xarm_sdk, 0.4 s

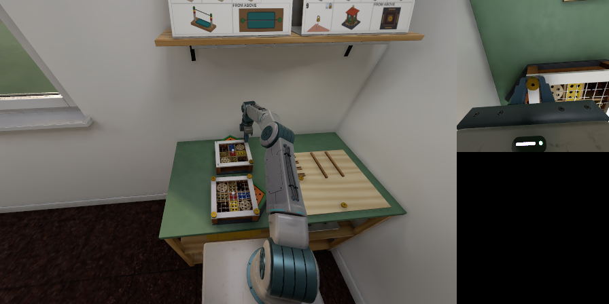R 768 -24 94, -1 0 -100, -100 -4 1, 23. Base. Camera 4 144 772, 69 -5 -72, -7 -100 0
arm.set_servo_cartesian([767.7, -24.5, 93.8, 179.7, 0.2, -87.5])
arm.set_gripper_position(179)
base.move(0.0, 0.0, 0.0)

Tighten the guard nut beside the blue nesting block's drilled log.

arm.set_servo_cartesian([767.4, -24.4, 93.6, 179.7, 0.3, -133.7])
arm.set_gripper_position(102)
base.move(0.1, 0.0, 0.0)
